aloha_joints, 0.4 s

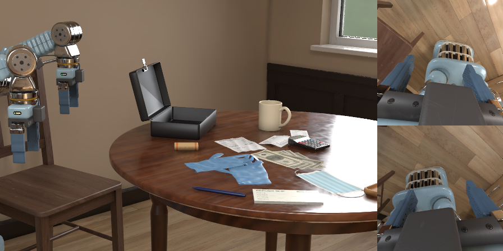R joints -22 9 1 70 -20 108 19, 424 -203 95, 0 0 -100, 0 -100 0, 94. L joints -30 12 -7 62 -18 114 16, 424 203 123, 0 0 -100, 0 -100 0, 94. Torso joints 174. Camera 907 -1583 508, -6 97 -24, 100 7 1
[-0.527, 0.206, -0.131, 1.074, -0.323, 1.982, 0.285, 1.00, -0.386, 0.159, 0.026, 1.224, -0.341, 1.886, 0.326, 1.00, 0.174]

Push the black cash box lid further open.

[-0.523, 0.209, -0.126, 1.067, -0.324, 1.987, 0.284, 1.00, -0.375, 0.161, 0.039, 1.218, -0.343, 1.890, 0.326, 1.00, 0.220]
